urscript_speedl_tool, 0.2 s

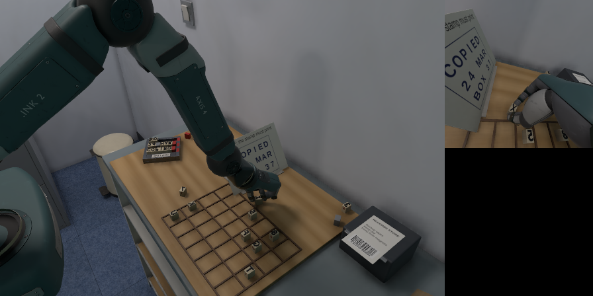R 63 617 624, -12 96 26, 99 9 14, 9, tips 15 28 125, 15 61 126, 7 44 72. Base. Camera 655, -4 58 81, 100 6 0

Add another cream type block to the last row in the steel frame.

speedl(in_tool([0.000, 0.000, 0.000, 0.00, 0.00, 0.00]), a=5)
rq_move(238)
set_thumb([0.000, 0.000, 0.000])
set_index([0.000, 0.000, 0.000])
set_middle([0.000, 0.000, 0.000])
set_base([0.000, 0.000, 0.00])
